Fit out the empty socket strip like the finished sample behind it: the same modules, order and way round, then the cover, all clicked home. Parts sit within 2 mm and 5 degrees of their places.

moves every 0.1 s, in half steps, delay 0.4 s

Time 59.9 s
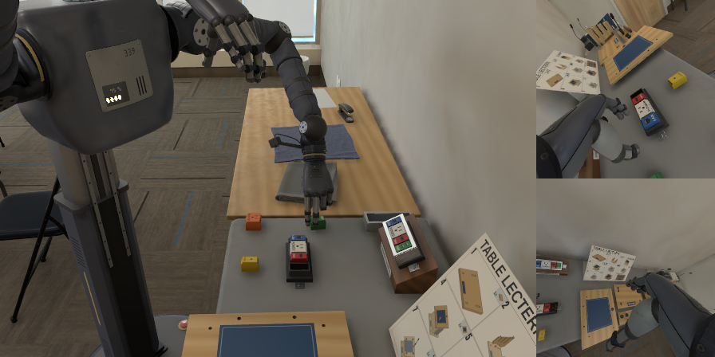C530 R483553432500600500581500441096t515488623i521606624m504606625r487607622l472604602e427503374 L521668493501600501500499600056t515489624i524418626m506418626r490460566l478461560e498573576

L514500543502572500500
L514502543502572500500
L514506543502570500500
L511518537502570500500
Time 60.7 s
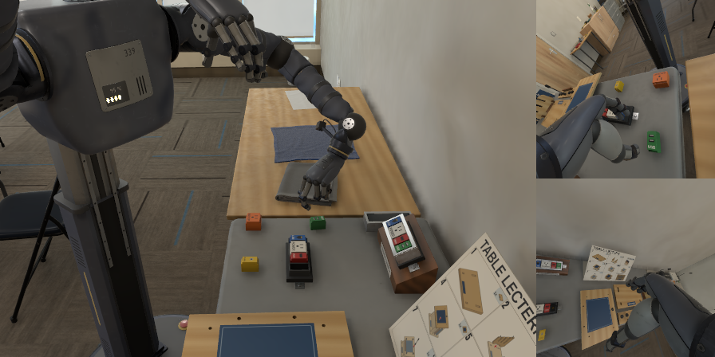C530 R483553433500600500581500441096t515488623i521606624m504606625r487607622l472604602e427503374 L526668509501600500583500555056t515489624i524418626m507418626r490460566l478461560e501583569

L500522500
L498512500
hold
hold
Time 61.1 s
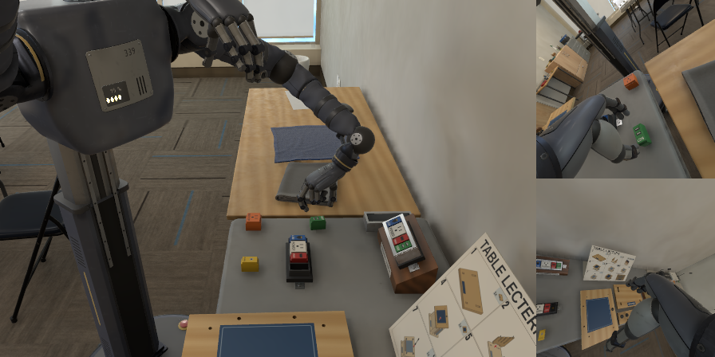C530 R483553432500600500581500441096t515488623i521606624m504606625r487607622l472604602e427503374 L527677513500600500599500515056t515489624i524418626m506418626r490460566l478461560e503593560

L500500500
hold
hold
L500518500
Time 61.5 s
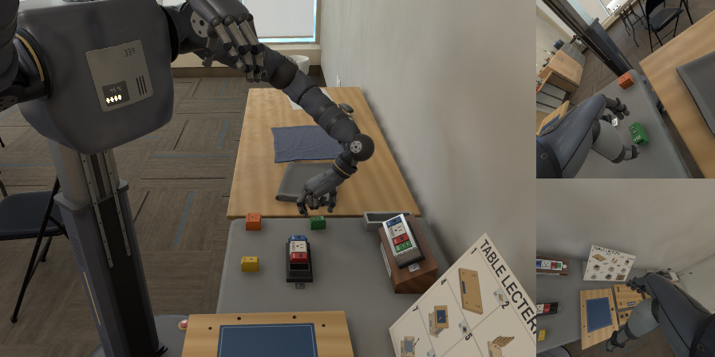C530 R483553432500600500581500441096t515488623i521606624m504606625r487607622l472604602e427503374 L528680514500600500599499514056t515489624i524418626m506418626r490460566l478461560e503594559

L502536500
L502540500
L502532500t500495500i500504500m500505500
L502518500t500487500i500512500m500512500
L500506500i500512500m500512500
Lt500493500i500508500m500507500
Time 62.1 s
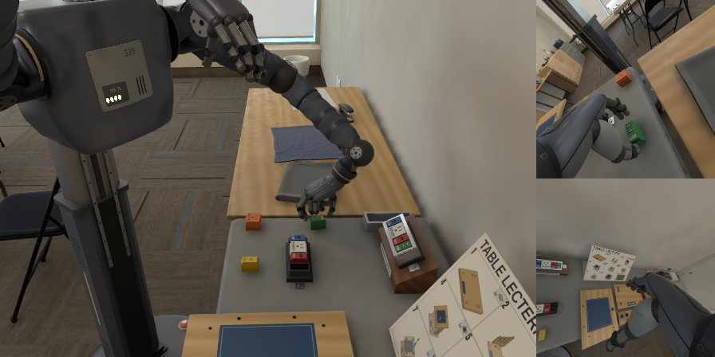C530 R483553433500600500581500441096t515488623i521606624m504606625r487607622l472604602e427503374 L528685514500600500599500514056t515489624i524418626m506418626r490460566l478461560e503596557

Lt501486497i499506498m499506497r500499499l500500499
Lt503469491i498513497m499512495r500500497l501500497
L500498500t504458483i498519494m499518492
L500482498t504460484r500500497
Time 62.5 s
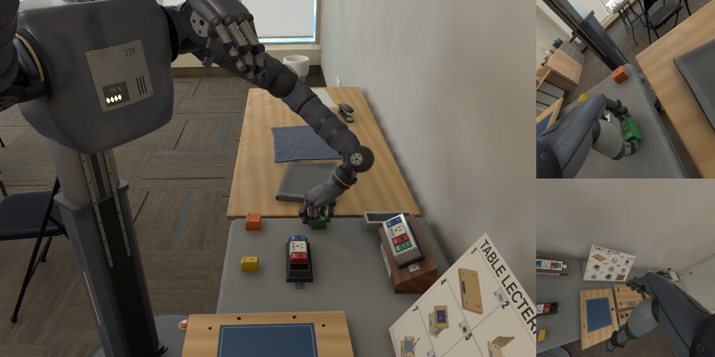C530 R483553432500600500581500441096t515488623i521606624m504606625r487607622l472604602e427503374 L528688514500600500599500514041t515482625i524426626m507426626r490460566l478461560e503599555

L500466500t504459484i498523493m500522492r500500497l501500498
L500454500500498500500r500500497l500500498
L500450500500494500500m499522492r500500497l500500498
L497450494498482500500r500500497l500500498
